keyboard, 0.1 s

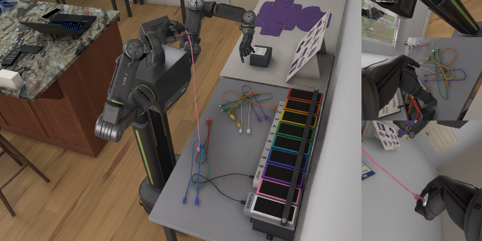R -47 663 1076, 97 -10 -21, 21 1 98, 1, tips 15 28 91, 16 46 91, 6 38 53, -9 36 46, -19 35 42. L 238 1155 1581, 32 91 -25, 68 -4 73, 61, tips 13 11 103, 13 -89 104, 5 -37 63, -8 -34 56, -18 -33 50. Base. Camera 1370, -8 71 70, 99 11 0

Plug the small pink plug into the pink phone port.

R> a3 r1 s5 k1 e5 l2 x1
